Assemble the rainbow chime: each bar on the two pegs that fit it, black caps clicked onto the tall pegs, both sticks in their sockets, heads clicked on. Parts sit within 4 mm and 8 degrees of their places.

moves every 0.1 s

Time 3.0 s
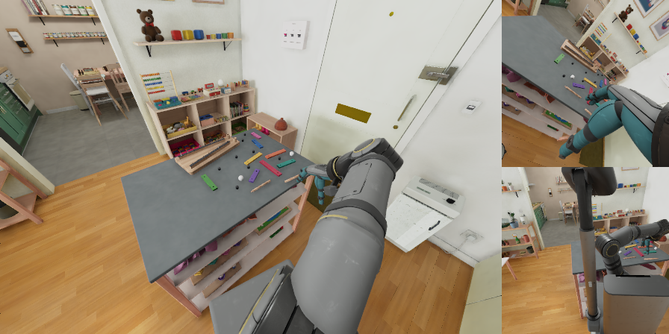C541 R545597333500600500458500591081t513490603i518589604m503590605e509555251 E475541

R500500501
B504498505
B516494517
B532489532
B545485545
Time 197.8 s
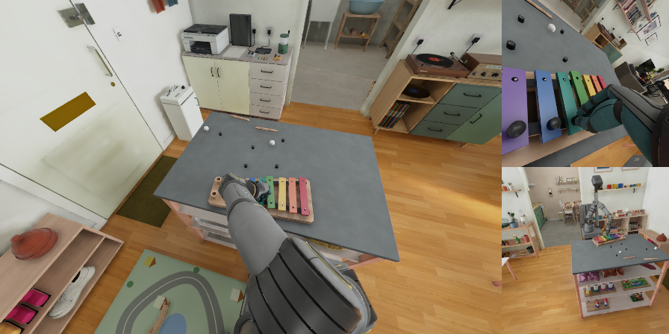C553 R507647323500600500586500551001t513533604i517547605m503548606e507556246 E515552

Rt499497501i501500500m501498499
hold
hold
R498503499t499492501i500505500m501502499
R499494501500501500500t499485501i500512499m501508499
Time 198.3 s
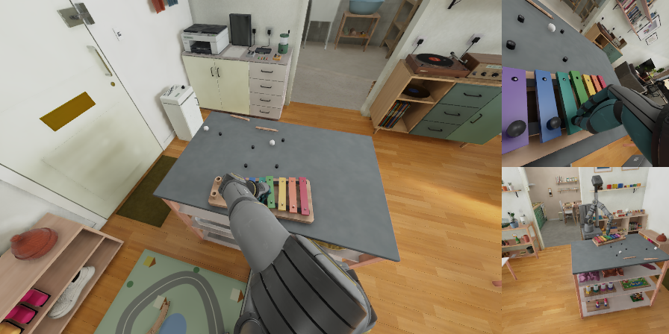C553 R507646323500600499586500551006t513530604i518548605m504549605e508555246 E515552

R503485506502508500500t499477500i500519498m501512498
R509477513503516501500i500517499m500514499
R516483522505525502500t501494500i499507501m499508501
R521494529505530502500t501501500i499500501
R522506531506530501500t501503500i500497501
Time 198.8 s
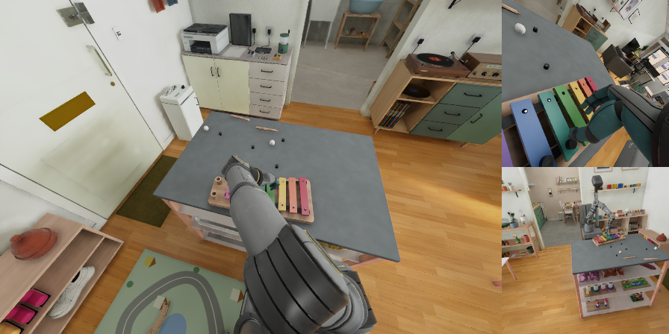C553 R513640331498600505597500524037t513514604i517564605m503563605e506557250 E515552

R520512528505527500500
R514515519504520500500t500501500
R508516511503514500500t500501500
R502514504
R499511501501503500500
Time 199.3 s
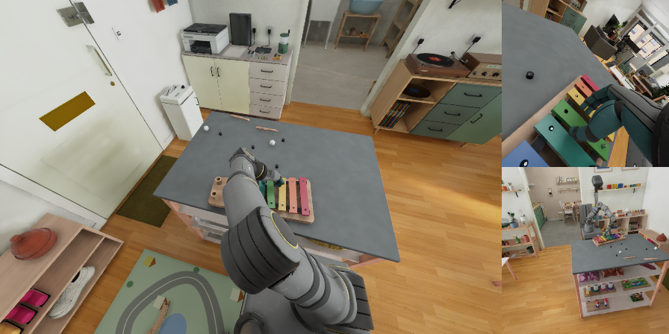C553 R518646338500600510600500499035t513516604i518563605m503563605e498565259 E515552

R498509499
R499508499
R499507499
R499507499
hold
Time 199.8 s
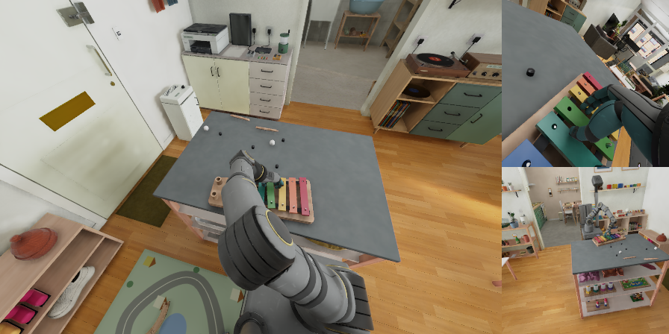C553 R519649338500600510600500499035t513516604i518563605m503563605e497566260 E515552

hold
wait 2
R498501499t500504500i500495500m500495500
hold
Rt500504500i500495500m500495500
Rt500504500i500495500m500495500
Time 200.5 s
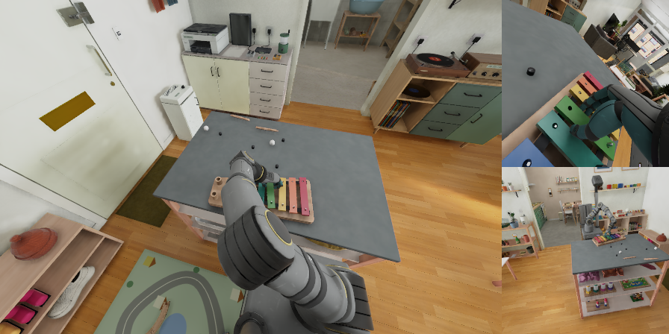C553 R518649338500600510600500499027t513519604i518558605m503558605e497566260 E515552

Rt500499500i500495500m500495500
Rt500502500i500499500m500499500
Rt500507499i500497499m500499499
Rt501512497i499496498m500499498
Rt501512497i499494498m500497498
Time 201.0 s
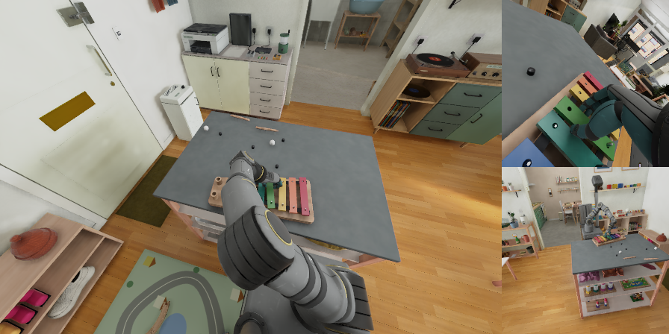C553 R518649338500600510600500499025t513520604i518556605m503557605e497566260 E515552

Rt501512497i499493498m500495498
Rt500510498i500492498m500495499
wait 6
R499500499501500500500
R499500498502501500500
R503500498502507501500
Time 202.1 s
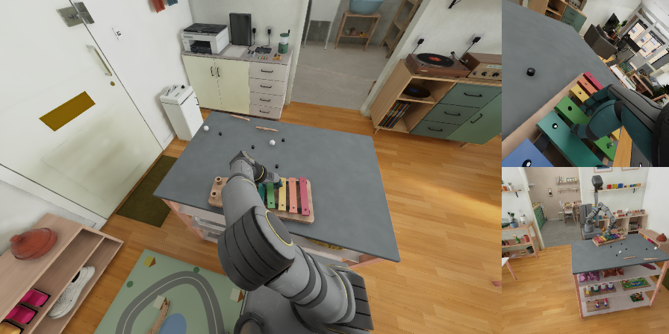C553 R518649338500599511600500499024t513520604i518556605m503556605e497566260 E515552

R507500498501513501500
R507500498500512501500
R503501499499507501500
R500504500494502501500
R498508501490500501500
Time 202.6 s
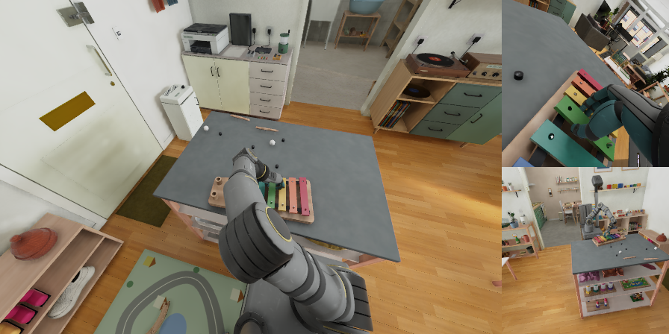C553 R521649338500599510599502486024t513520604i518556605m503556605e497567262 E515552

R498507501490499500500
hold
hold
R499501499
hold
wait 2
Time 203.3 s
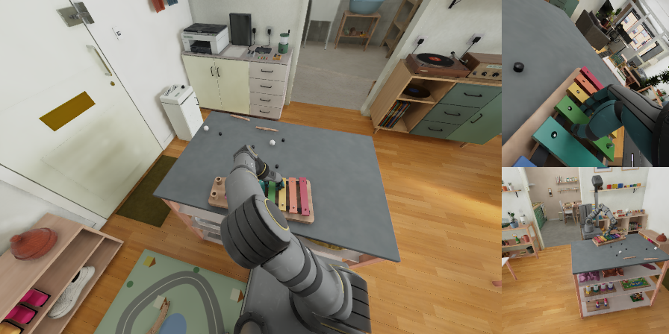C553 R521651338500600501599501487024t513520604i518556605m503556605e497569266 E515552

Rt500506499i500496499m500498499
Rt500501500i500499500m500500501
Rt500499500i500501500m500501500
Rt500499500i500502500m500502500
Rt500498500i500502500m500503500
Rt500498500i500502500m500503500
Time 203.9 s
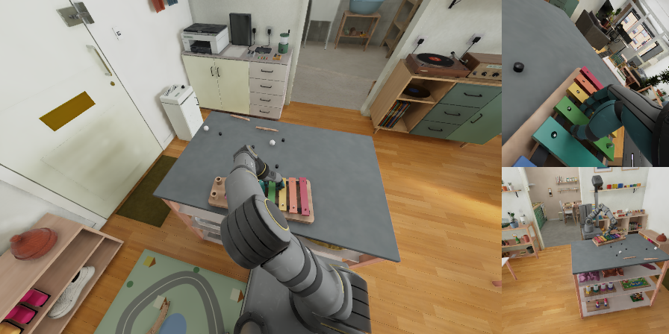C553 R521651338500600501599501487029t513517605i518559605m503559605e497569266 E515552

hold
Rt500500499i500501500
Rt500501500m500503500
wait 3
R499496500
R499487500500499500500t500499500
R501479509500494499500i500501500
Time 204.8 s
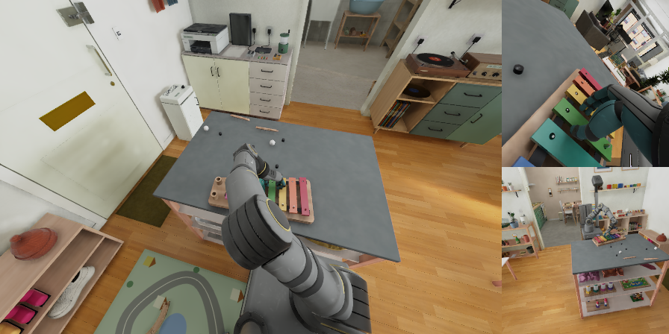C553 R521648338499600501599501488031t513517604i518560605m503562605e497568266 E515552

R505475525500486499500
R510481542500478497500i500501500
R514490555500472497500
R515499560501468496500i500501500
R516504563501466496500
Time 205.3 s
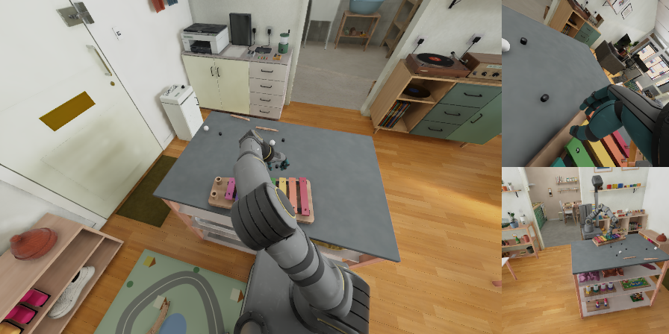C553 R526643358503600501597497523032t513517604i518561605m503562605e500568272 E515552

R516506562502465496500
R516507561502464497500
R516506560502464497500
R516506560503464497500
R516507561504464497500
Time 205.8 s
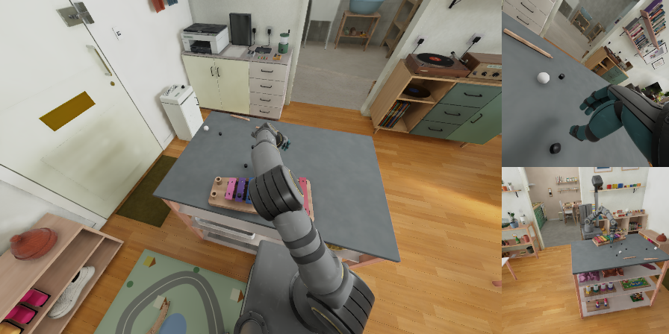C553 R534645385506600505572492569032t513517604i518561605m503562605e507573285 E515552

R516508561504464498500
R516508562504464498500
R516508562504465499500
R515509558504469499500
R514512549504474500500
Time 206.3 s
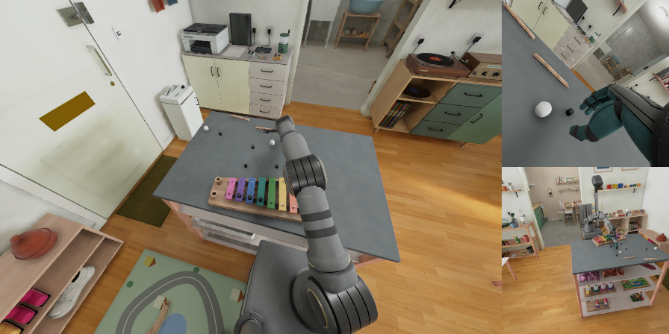C553 R541648411505599512530487595032t513517604i518561605m503562605e526582301 E515552

R511514535503481500500
R508516519503487501500
R503514508502493501500
R500510500
hold
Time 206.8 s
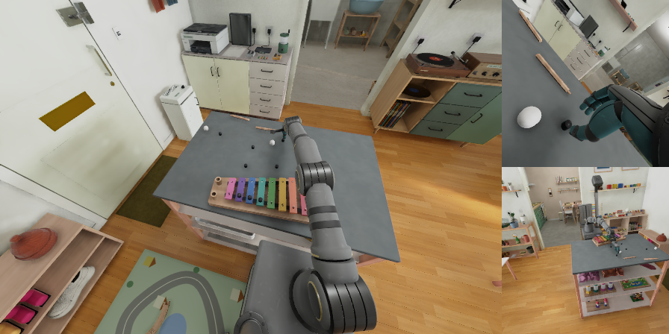C553 R544654420502599515516485598032t513517604i518561605m503562605e537595307 E515552

hold
hold
hold
R496508497t500501500i500499500
R496515498500499499500t500506499i499496499m500498499
R496520498t500502500i500498500m500498500
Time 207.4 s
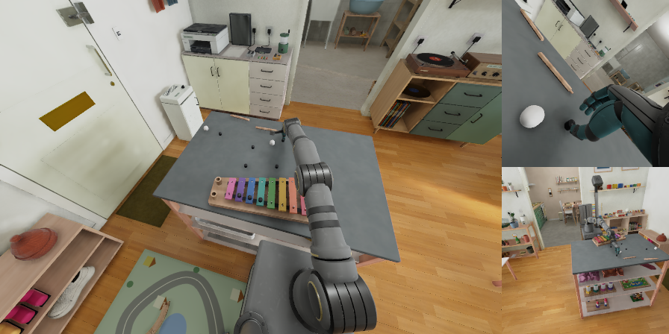C553 R543657420502599515515485598028t513520604i518559605m503561605e537597308 E515552

R497520497t500502500i500499500m500499500
R497517495t500505499i500497500m500498500
R498514495t500501500i500499500m501500500
R498509495t500504500i500497500m500498500
Rt500497500i500501500m500499500
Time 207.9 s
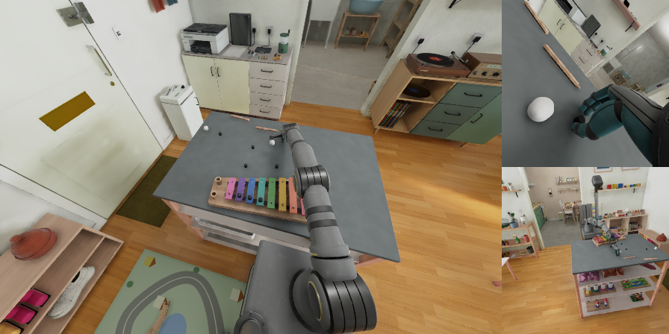C553 R543663420502599515515485598023t513523604i518557605m503559605e537601309 E515552

Rt500498500
Ri500502500
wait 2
Rt500499501
Rt500498501
R498500494
hold
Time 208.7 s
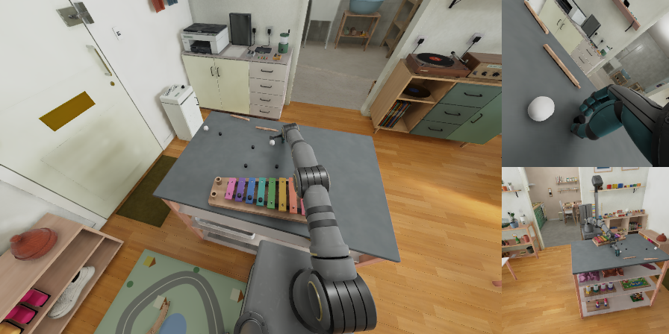C553 R543663420502599515515485598026t513520605i518559605m503559605e537601309 E515552

hold
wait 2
Rt500505500i500496500m500496500
Rt500506500
Ri500496500m500496500
Rt500505500i500496500m500496500
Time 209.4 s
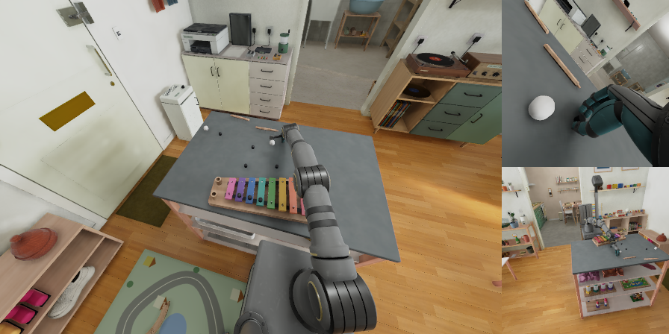C553 R543663420502599515515485598018t513525605i518555605m503555605e537600309 E515552

Rt500505500i500496500m500496500
Rt500505500i500495500m500496500
Rt500505500i500495500m500495500
Rt500500499i500497500m500501500
Rt500506498i500498499m500499499
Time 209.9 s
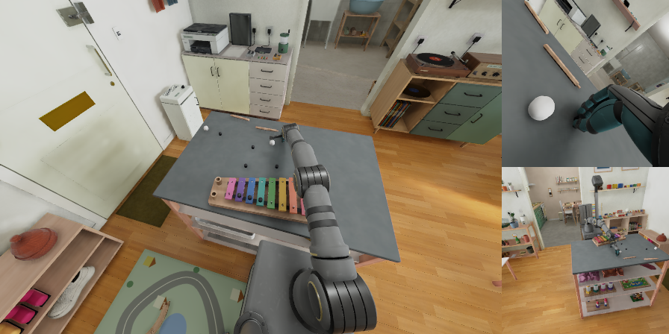C553 R543662420502599515515485598010t513528605i518550606m503551606e537600309 E515552

Rt501510496i500496498m500498498
hold
Rt500508498
R497496495i499496499m500497499
R497487494499498498500
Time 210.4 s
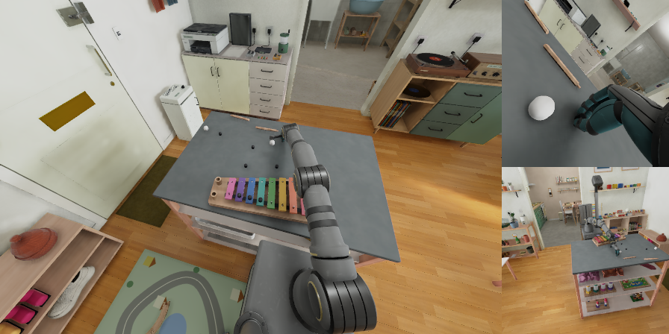C553 R543662420502599515515485598009t513530604i518550605m503552605e537600309 E515552

R495478486495494496500
R492473471490487493500
R488474457486481491500
R484480447483476490500
R482486443482473491500t501509497i500495498m501496499
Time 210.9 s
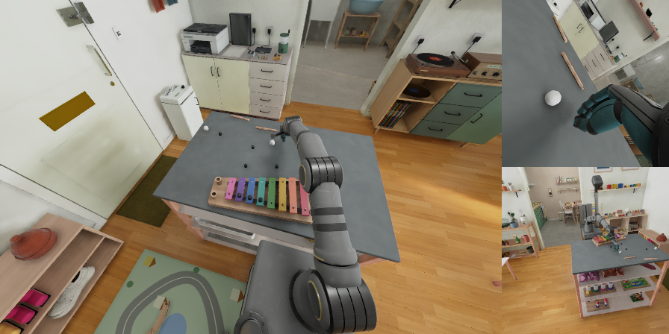C553 R541653409510599502495498600009t513530605i518550605m503552605e538584304 E515552

R483491442481470492500t501510497i500494498
R483492443483468493500
R484493445484467495500m500495498
R485493447486466497500
R486494448487466499500
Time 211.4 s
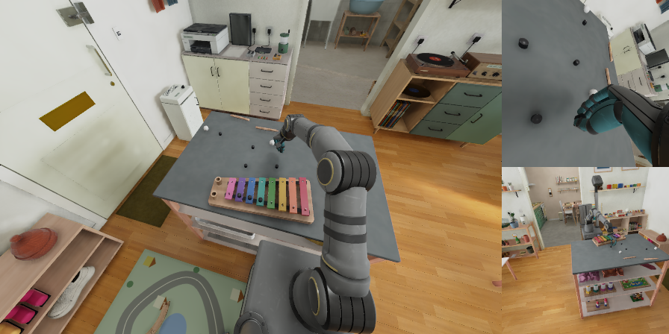C553 R534649385523596487452523585008t513530605i518550605m503552605e544570295 E515552

R486494448489465501500
R486494448490465502500
R486494448492465504500
R487494448493465506500
R487494448494465509500
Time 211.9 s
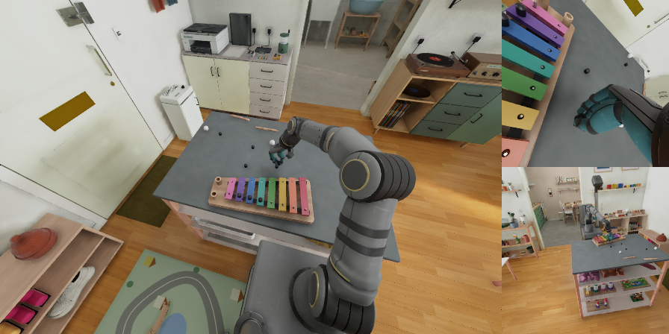C553 R529646363527595488416530546008t513530605i518550605m503552605e550563286 E515552

R487493448496466511500
R487493447497466513500
R487492445499467515500
R487493443500468517500
R487493440501469520500
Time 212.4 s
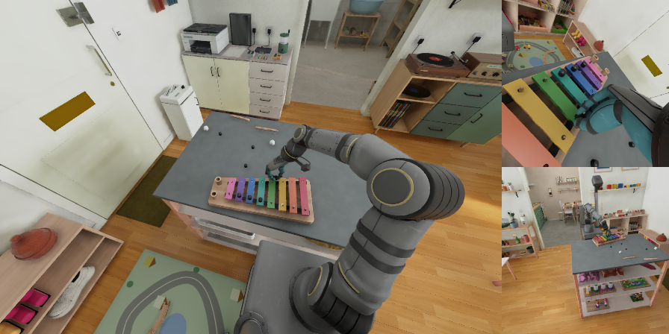C553 R524642341513599496401513498008t513530605i518549605m503552605e556557276 E515552

R487496442501472520500
R488499446500477519500e513497486
R490505458498483516500
R493510472497489512500
R496512485497493508500
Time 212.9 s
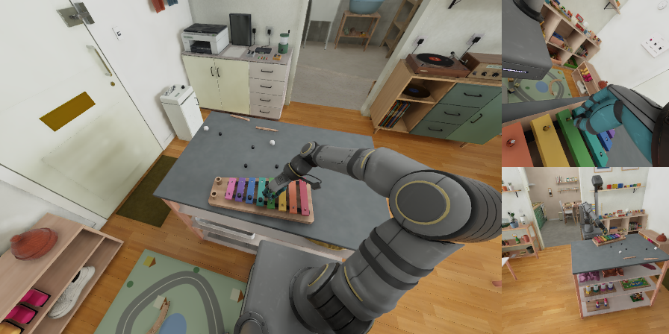C553 R519643320489599496406488467008t513530605i518549605m503552605e560555269 E515552

Rt499507498i499497499m501497499
R498504497
hold
hold
hold
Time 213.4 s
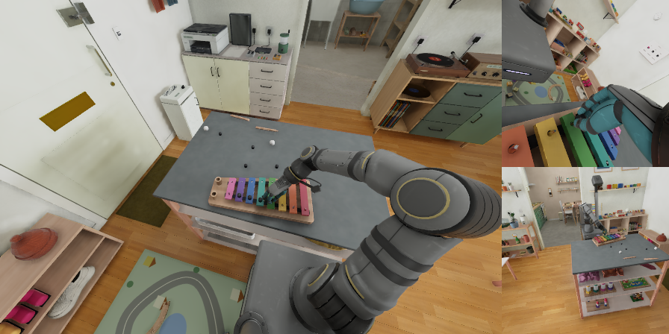C553 R518645319486599494408485464008t513530605i517549605m504552605e562556271 E515552

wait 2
R499501500
R500502501
R500502501500501501500
R500502500
R499504499
R499506499501500500500
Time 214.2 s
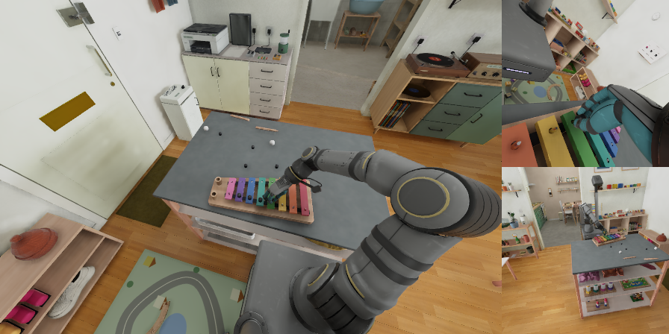C553 R519646319485599494408484465008t513530605i517549605m504552605e563557272 E515552

R498507499
R498507499
R498507499
R498506499
hold
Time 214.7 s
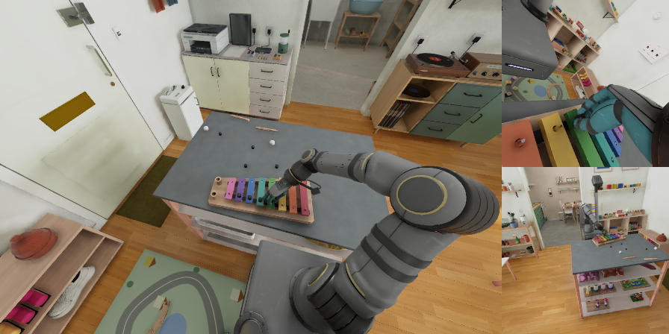C553 R519648319485599495408484465008t513530605i517550605m504552605e564558273 E515552

Rt500508497m500495498
Rt500509497i500495498
Rt501510497i500494498
Rt500508497i500495498
Rt500503499i500498499m500498499
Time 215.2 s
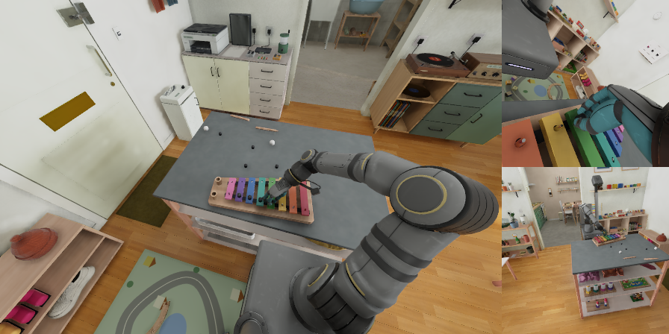C553 R519649319485599495408484465008t513530604i518550605m504552605e564558273 E515552

Rt500499500i500501500m500501500
Rt500499500i499502500
Rt500498500i499502500m500502500
Rt499498500i500502500m500502500
Rt499497500i500502500m500503500
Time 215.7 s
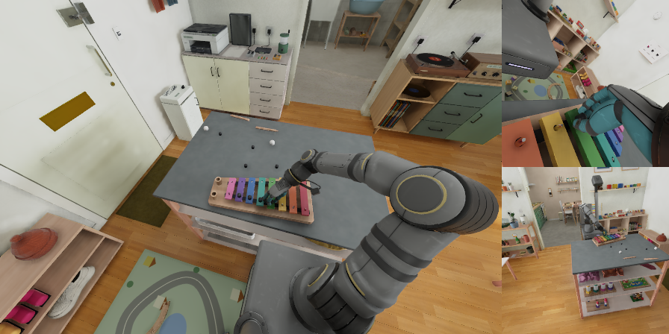C553 R519649319485599495408484465013t513528604i517553605m503554605e564558273 E515552

Ri500502500m500501500
Rt500499500i500501500m500499500
R499499499t500498500m500499500
R499498499
R499495499
